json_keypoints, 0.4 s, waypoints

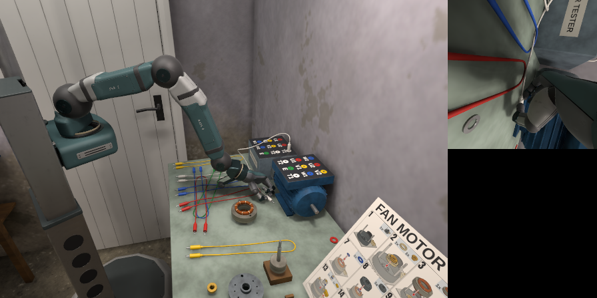R 512 -488 5, -1 -79 -62, 99 6 -9, 3, tips 18 34 106, 18 59 107, 6 43 73. Base. Camera -112 -967 657, 56 67 -49, 75 -66 -3
{"arm": {"points": [512.5, -393.1, 78.9, 500.4, -488.3, 5.9, 523.0, -486.9, 3.9], "thumb": [17.8, 33.7, 106.0], "index": [18.3, 59.5, 107.0], "middle": [5.9, 43.3, 73.3]}, "base": [0.0, 0.0, 0.000]}

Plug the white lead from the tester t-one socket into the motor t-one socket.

{"arm": {"points": [512.3, -395.9, 83.1, 499.1, -486.6, 4.9, 519.7, -485.9, 3.4], "thumb": [17.8, 34.7, 105.0], "index": [18.7, 57.4, 107.4], "middle": [6.4, 43.3, 68.8]}}
